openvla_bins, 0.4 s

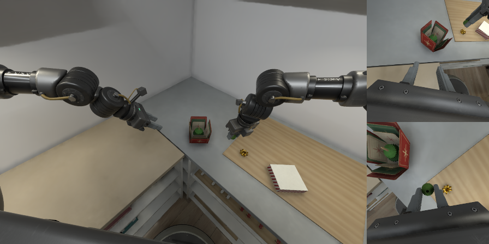R 225 61 627, -7 53 84, 95 -24 22, 30. L -113 5 582, 56 30 77, 47 64 -60, 45. Base. Camera 1425, 0 -69 -73

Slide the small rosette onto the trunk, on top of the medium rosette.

60 95 151 129 83 80 63 128 128 128 128 128 128 105 128 128 128
